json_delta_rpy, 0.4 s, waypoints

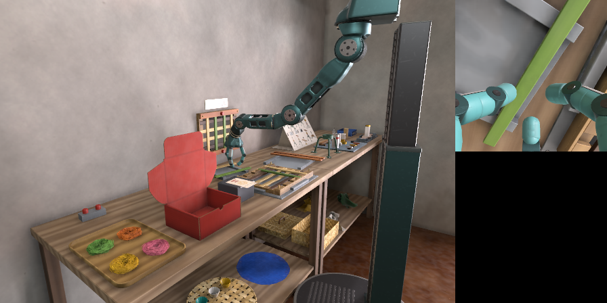R 622 -93 72, 0 0 -100, -89 46 0, 34, tips 0 -26 153, 22 13 152, -21 12 152. Base. Camera 32 1280 492, 40 -89 -23, -91 -41 -3

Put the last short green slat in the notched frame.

{"arm": {"position": {"x": -0.4, "y": 0.0, "z": -41.8}, "rotation": {"roll": 0.0, "pitch": -0.1, "yaw": -0.1}, "index": {"index_x": 0.3, "index_y": -0.4, "index_z": 0.0}, "middle": {"middle_x": 0.2, "middle_y": -0.1, "middle_z": -0.4}}}
